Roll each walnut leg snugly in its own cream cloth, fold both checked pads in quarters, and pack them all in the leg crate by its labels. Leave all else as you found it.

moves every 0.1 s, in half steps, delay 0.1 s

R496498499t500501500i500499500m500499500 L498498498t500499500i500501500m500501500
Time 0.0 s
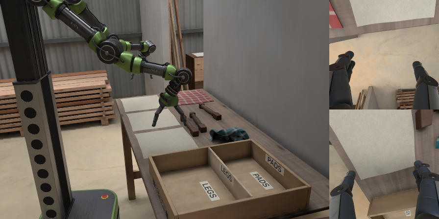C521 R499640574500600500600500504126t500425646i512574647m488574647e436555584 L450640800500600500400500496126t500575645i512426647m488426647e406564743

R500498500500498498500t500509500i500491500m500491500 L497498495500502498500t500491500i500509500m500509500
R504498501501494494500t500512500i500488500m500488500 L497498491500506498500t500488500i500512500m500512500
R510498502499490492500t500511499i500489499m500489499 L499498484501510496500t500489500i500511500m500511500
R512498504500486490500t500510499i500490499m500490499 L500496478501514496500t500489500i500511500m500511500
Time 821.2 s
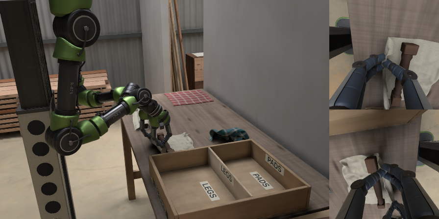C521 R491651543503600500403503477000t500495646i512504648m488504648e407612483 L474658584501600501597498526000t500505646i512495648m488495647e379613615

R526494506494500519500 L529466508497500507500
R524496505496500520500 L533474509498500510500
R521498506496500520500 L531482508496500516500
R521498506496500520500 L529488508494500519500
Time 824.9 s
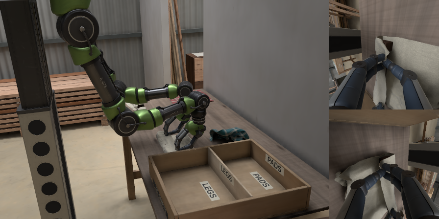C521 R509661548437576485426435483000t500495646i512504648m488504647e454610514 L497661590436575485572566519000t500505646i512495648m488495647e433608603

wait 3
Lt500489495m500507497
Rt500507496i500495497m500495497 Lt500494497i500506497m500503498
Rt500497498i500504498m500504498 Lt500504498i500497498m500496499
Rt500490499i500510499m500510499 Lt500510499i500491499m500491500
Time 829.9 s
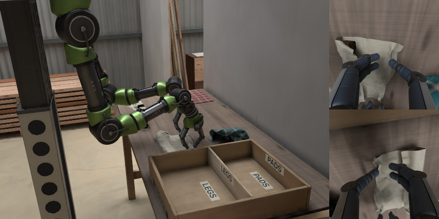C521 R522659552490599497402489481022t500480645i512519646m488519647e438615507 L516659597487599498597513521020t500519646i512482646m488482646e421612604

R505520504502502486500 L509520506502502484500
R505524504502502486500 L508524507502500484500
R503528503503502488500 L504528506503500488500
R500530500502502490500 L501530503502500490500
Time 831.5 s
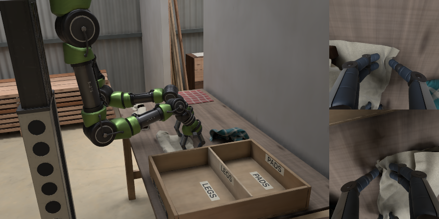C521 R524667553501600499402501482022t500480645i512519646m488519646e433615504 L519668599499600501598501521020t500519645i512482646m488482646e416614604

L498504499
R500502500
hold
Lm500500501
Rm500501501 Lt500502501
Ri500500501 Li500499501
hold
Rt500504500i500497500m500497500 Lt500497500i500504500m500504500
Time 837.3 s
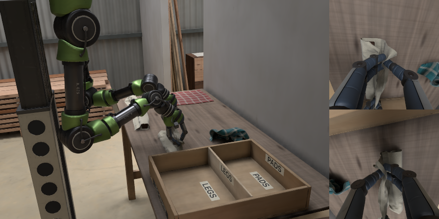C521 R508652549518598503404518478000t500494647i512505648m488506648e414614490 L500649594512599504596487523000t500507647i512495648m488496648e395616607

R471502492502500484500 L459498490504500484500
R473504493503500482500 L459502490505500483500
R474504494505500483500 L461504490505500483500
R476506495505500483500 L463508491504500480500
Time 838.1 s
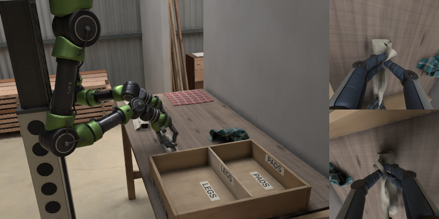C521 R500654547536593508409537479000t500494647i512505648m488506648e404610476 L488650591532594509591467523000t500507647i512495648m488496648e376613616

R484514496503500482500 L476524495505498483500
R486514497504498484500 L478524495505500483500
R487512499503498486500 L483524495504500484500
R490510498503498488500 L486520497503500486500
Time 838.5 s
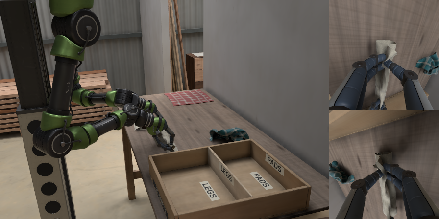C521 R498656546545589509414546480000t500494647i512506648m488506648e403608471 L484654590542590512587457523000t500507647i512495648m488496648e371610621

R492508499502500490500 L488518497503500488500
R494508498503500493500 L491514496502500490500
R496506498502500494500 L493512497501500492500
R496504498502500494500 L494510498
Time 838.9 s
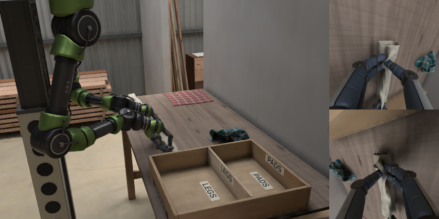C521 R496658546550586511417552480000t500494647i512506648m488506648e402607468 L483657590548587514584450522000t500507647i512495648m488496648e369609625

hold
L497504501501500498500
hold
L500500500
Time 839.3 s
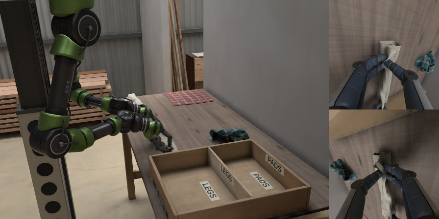C521 R496658546552584512418554481000t500494647i512506648m488506648e402606467 L482658589550585514582448522000t500507647i512495648m488496648e369609626

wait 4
R500500500
hold
hold
R498502499 L496502500
R496502498 L492504499
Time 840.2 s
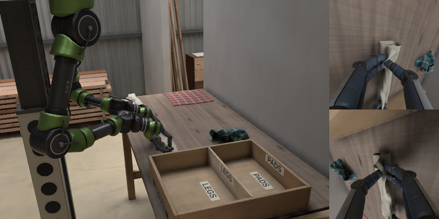C521 R496658546552584512418554481000t500494647i512506648m488506648e402606467 L482658589550585514582448522000t500507647i512495648m488496648e369609626

R494504498499500497500 L488506497501500498500
R492506499 L488508497
R490508498 L488512497501500498500
R490508498501500498500 L490514498501500498500
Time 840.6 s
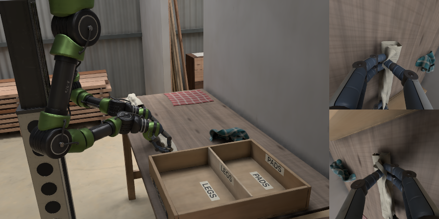C521 R495659545553584512418554481000t500494647i512506648m488506648e403606466 L480659589551585514582447522000t500507647i512495648m488496648e369609627

R491510496 L493514497
R493510497 L494516498
R494510498 L496514500
R494510500 L496512500
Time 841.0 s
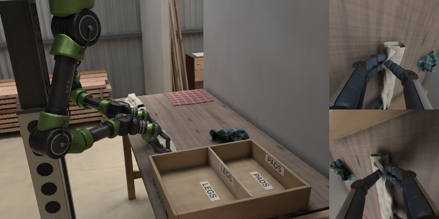C521 R494660545554583512419555481000t500494647i512505648m488506648e403606465 L479662589552584515582446522000t500507647i512495648m488496648e369608628

hold
R498508499
L500502500
hold
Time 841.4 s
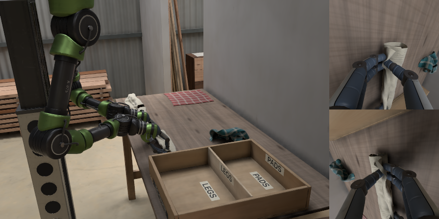C521 R494661545554583512419556481000t500494647i512505648m488506648e404605464 L479663589552584515581446522000t500507647i512495648m488496648e369608629

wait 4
L502500501
hold
hold
L502500501
hold
hold
hold
R500500500500500500500
hold
hold
L500500500
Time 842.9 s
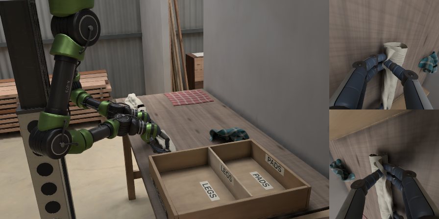C521 R494660545555583512419556481000t500494647i512505648m488506648e404605464 L479663589552584515582446522000t500507647i512495648m488496648e369609628

R500500500
hold
hold
hold
R500500500
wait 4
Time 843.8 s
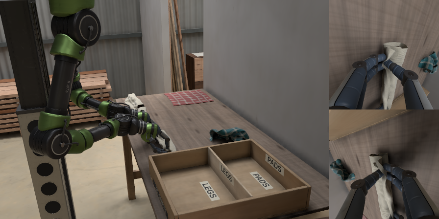C521 R494660545554583512419556481000t500494647i512505648m488506648e404605464 L479663589552584515582446522000t500507647i512495648m488496648e369609628

Rt500507496i500495497m500496497 Lt500493496i500505497m500504497
Rt500496498i500504498m500504499 Lt500503498i500495498m500495498
Rt500488499i500511499m500511499 Lt500511499i500488499m500487499
Rt500487500i500513500m500512500 Lt500513500i500487500m500486500
Rt500490500i500510500
Rt500496500m500504500 Lt500504500m500496500
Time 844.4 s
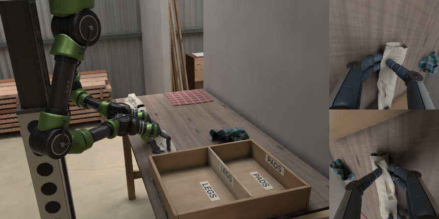C521 R494660545554583512419556481012t500485646i512514647m488514646e404605464 L479663589552584515582446522012t500515645i512486647m488486646e369609628

Lm500499500
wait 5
R496502498499500502500 L496498498499500502500
R494502498498500506500 L494494498498500504500
R491498496498500510500 L490490498499500508500
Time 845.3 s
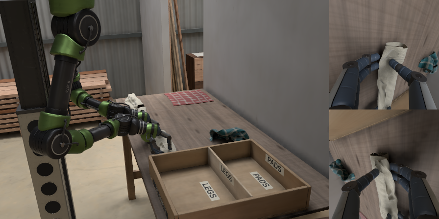C521 R494660545554583512419555481021t500481646i512519646m488518646e404605464 L479663589551585515582447522020t500519645i512482647m488482646e369609628

R486490497497500514500 L488484497497500512500
R484482496498500516500 L484478496496500516500
R483478495497500518500i500499500 L485474494495500517500
R483476495497500518500 L487474495494500519500
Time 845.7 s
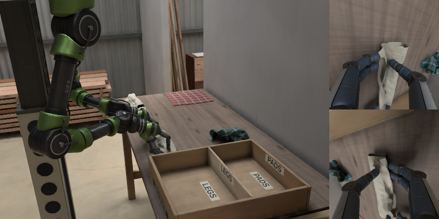C521 R492660544548587510415549480021t500481646i512519646m488518646e403605464 L477661588546588513585452523020t500519645i512482647m488482646e369608628

R484476496494500519500 L489474495494500519500
R488478497494500519500 L491474496494500519500
R490480498494500519500 L495476496495500517500
R492480499496500520500 L497476497495500517500
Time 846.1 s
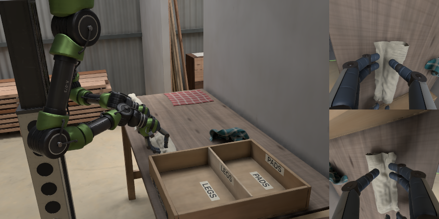C521 R489656543539592508411539479020t500481646i512518646m488518646e402605465 L475657588536593511589462524020t500519645i512482647m488482646e368609627

R492480499497500518500 L499478497495500517500
R494480500497500518500 L499480497496500520500
R496482500495500517500 L499482497495500517500
R498486499497500514500 L499484497497500514500
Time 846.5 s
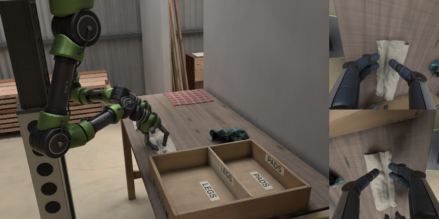C521 R487653543528596506407529478020t500481646i512518646m488518646e402607468 L475653587526596508593472525020t500519645i512482647m488482646e370610623

R498490499498500510500 L499488497498500510500
R497494501500500506500 L501492498498500506500
R497498501498500504500 L500496500498500504500
hold
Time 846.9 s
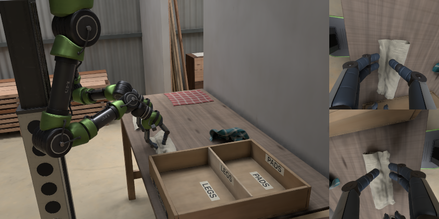C521 R487651543522598505405522478020t500481646i512518646m488518646e402608471 L474651587520598506594479525020t500519645i512482647m488482646e372611621

hold
hold
R506494502 L507496503
R515490506 L515492506
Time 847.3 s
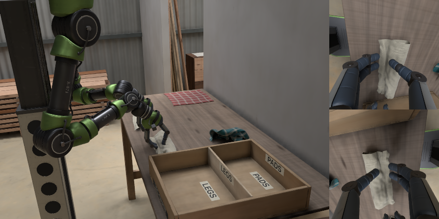C521 R487651543521598504405521478020t500481646i512518646m488518646e403608472 L475651587519598506595480526020t500519645i512482647m488482646e372611620

R526484511501502498500 L528484511501498498500
R533480514 L535478514
R539478516 L542476515501498498500
R541476517 L545474516501496498500
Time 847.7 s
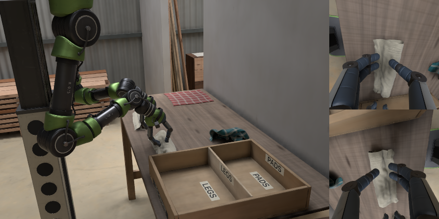C521 R491648545522598504405522478020t500481646i512518646m488518646e404610475 L479648588520598506594480526020t500519645i512482647m488482646e375612618

R540476518501502498500 L545474516
R540476518 L543474516
R534478516 L537478515501498498500
R527482513 L528482511501498498500
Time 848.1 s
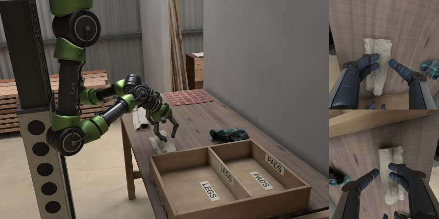C521 R498645548522597504405523479020t500481646i512518646m488518646e409612482 L487644591520598507594479528020t500519645i512482647m488482646e380614613

R515488506 L517488507
R506494502
hold
hold
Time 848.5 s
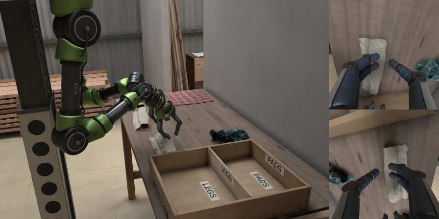C521 R501643549522597504405523480020t500481646i512518646m488518646e411613485 L490643592520598507593478528020t500519645i512482647m488482646e384614611

hold
hold
hold
L496498498
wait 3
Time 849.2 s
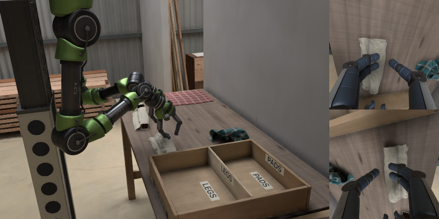C521 R501643549522597504405523479020t500481646i512518646m488518646e411613485 L490643592521598507593478528020t500519645i512482647m488482646e383614611

B501500500
B508499500
B522498500
B536497500
R512506503500500500500 B544496501
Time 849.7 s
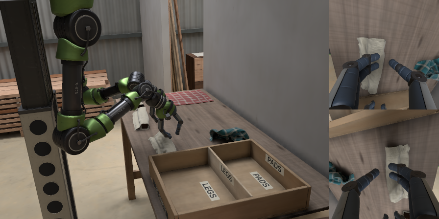C521 R504642550523597504405523480020t500481646i512518646m488518646e415613486 L492642592521597507593478528020t500519645i512482647m488482646e388614612

B547495501
L504502502 B543496500
B533497500
B518498500
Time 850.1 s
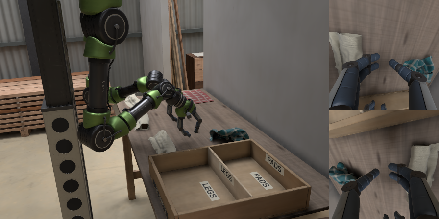C521 R526643554522597504405523479020t500481646i512518646m488518646e435613489 L514643597520598507593479529020t500519645i512482647m488482646e407614616

R484492498
hold
hold
hold
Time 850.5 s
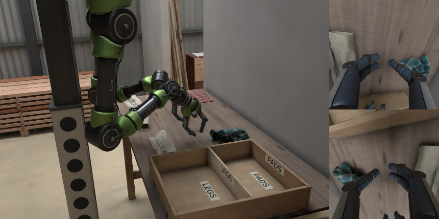C521 R529643554523597504405524479020t500481646i512518646m488518646e439613489 L517642597521598507593478528020t500519645i512482647m488482646e411614617

hold
hold
hold
hold
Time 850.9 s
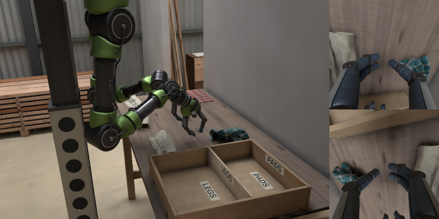C521 R529643554523597504405523479020t500481646i512518646m488518646e439613490 L518643597520598507593478528020t500519645i512482647m488482646e411614616

hold
hold
hold
hold
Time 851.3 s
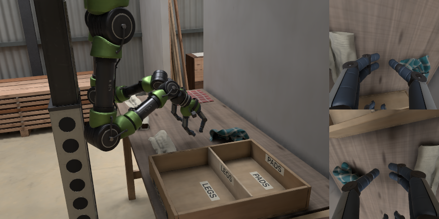C521 R529643554523597504405523479020t500481646i512518646m488518646e439613490 L517642597521598507593478528020t500519645i512482647m488482646e411614616

R507500503t500497500i500504500m500503500 L507500503t500503500i500497499m500497500
R516498504500502500500t500493500i500507500m500507500 L514498508500498500500t500507500i500493499m500493500
R527498509500504500500 L526498515501496498500i500494500
R539496511500506500500 L535498521501494498500
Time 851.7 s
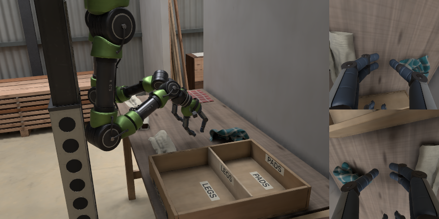C521 R530643555523597504405523480026t500478646i512521646m488521646e440613491 L519643598521598507593478529026t500522645i512479646m488479646e412615616

R546496514501506498500 L542498524501492498500
R550496516501506498500 L546496525499492497500i500499500
R550496516501506498500 L546498525499492497500
R548496515500506500500 L546496525501492498500
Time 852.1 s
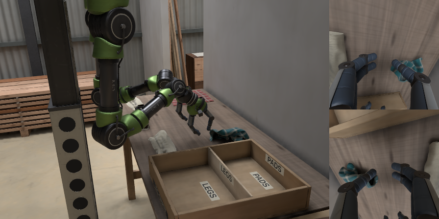C521 R537642557523597504404524483034t500474646i512524646m488525646e445615496 L525642601521597508592477532034t500526645i512476647m488475646e417615613

R548496515500506500500 L546496525501492498500
R546496514501506498500 L543496526501494498500
R540498514 L537498521501494498500
R530498510501504498500 L528498516
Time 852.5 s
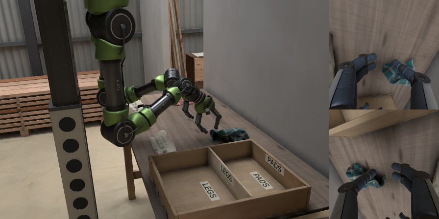C521 R546642559523597503404524486034t500474646i512525646m488525646e452616502 L533642606521597509590477536034t500526645i512475647m488475646e424616611

R517498505 L516498509
hold
hold
hold
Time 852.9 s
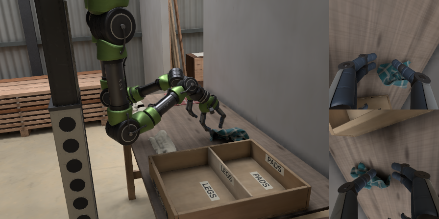C521 R550642561524597503404524488034t500474646i512525646m488525646e455616505 L537642608522597509590476538034t500526645i512475647m488475646e428616611

hold
hold
R498502499502502501500t500506500i500496500m500495500
R496504500506504502500
R494508500512506503500i500496500m500495500
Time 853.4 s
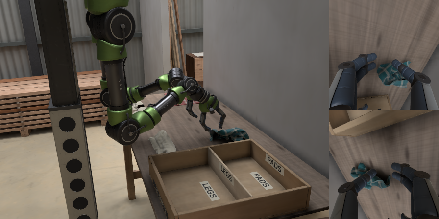C521 R550642561524597503404524488032t500475646i512524646m488524646e455616505 L537642608522597510589476538034t500526645i512475647m488475646e428616611

R493512501516510502500t500503499i500498500m500498500
R492516503522512505500t500506498i500496499m500496499
R493520506526516506500t500501500i500499500m500499500
R493522506529516508500t500499500
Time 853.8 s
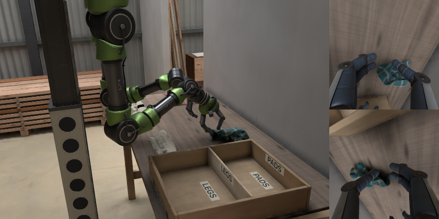C521 R549644561523597510403523495021t500481645i512520646m488519646e453616504 L537642608522597510589476538034t500526645i512475647m488475646e428616611

R493524508530518506500t500497501
R492526510530518506500
R493526512530518506500
R495528513530516506500
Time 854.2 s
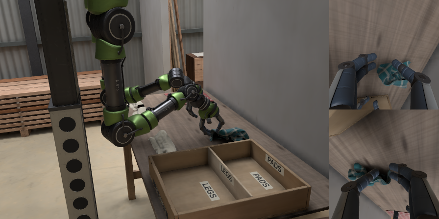C521 R548648563520595524402519508022t500480645i512519646m488519646e451615502 L537642608522597510589476538034t500526645i512475647m488475646e428616611

R497528514531516504500
R498528516530516501500
R497528518530516499500
R495530522530514499500
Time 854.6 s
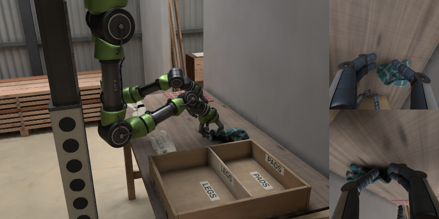C521 R548653566521590539403514521022t500480645i512519646m488519646e448615500 L537642608522597510589476538034t500526645i512475647m488475646e428616611

R495530524531514498500
R496530526531516498500
R495530528531516498500
R497528529529514499500
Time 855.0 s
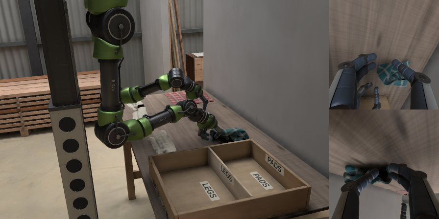C521 R548658570525582552405510531022t500480645i512519646m488519646e445615498 L537642608522597510589476538034t500526645i512475647m488475646e428616611

R496526524524512499500
R496518520520508499500
R496514516515506500500
hold
